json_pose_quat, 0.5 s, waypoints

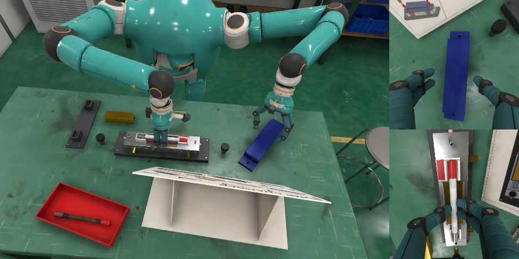R 512 2 73, 0 -3 -100, 100 0 0, 7, tips 0 -13 145, 12 12 147, -12 11 147. L 458 357 77, 33 -5 -94, -55 -82 -15, 74, tips 0 46 145, 12 -45 147, -12 -45 147. Base. Camera 971 96 757, -59 1 -81, -6 100 6
{"right": {"position": [0.512, 0.002, 0.073], "rotation": [0.011, 0.706, 0.709, -0.009], "gripper": 0.007, "thumb": [0.000, -0.013, 0.145], "index": [0.012, 0.012, 0.147], "middle": [-0.012, 0.011, 0.147]}, "left": {"position": [0.458, 0.357, 0.077], "rotation": [0.026, -0.939, 0.297, -0.170], "gripper": 0.074, "thumb": [0.000, 0.046, 0.145], "index": [0.012, -0.045, 0.147], "middle": [-0.012, -0.045, 0.147]}, "base": [0.000, 0.000, 0.000]}

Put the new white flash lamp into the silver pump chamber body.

{"right": {"position": [0.512, 0.001, 0.070], "rotation": [0.005, 0.705, 0.709, 0.001], "gripper": 0.000, "thumb": [0.000, -0.011, 0.145], "index": [0.012, 0.010, 0.146], "middle": [-0.012, 0.010, 0.146]}, "left": {"gripper": 0.075, "thumb": [0.000, 0.047, 0.145], "index": [0.012, -0.046, 0.147]}}
